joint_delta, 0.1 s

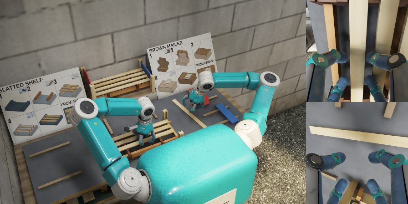R joints 78 76 -58 126 86 -81 -76, 440 -246 127, 32 11 -94, -79 58 -20, 50, tips 0 -32 123, 31 0 123, 0 32 123, -32 0 123. L joints 118 41 -95 115 -71 70 136, 363 62 102, 5 3 -100, 72 70 6, 42, tips 0 27 123, 27 0 123, 0 -28 123, -28 0 123. Torso joints 349. Base. Camera -638 501 1293, 68 -33 -66, -45 -89 -2

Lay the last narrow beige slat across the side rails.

R496498476509433478529501t500499500i500500499m500500500r500500499 L509508510497516513492499t500500500i501500500m500501500r500500500
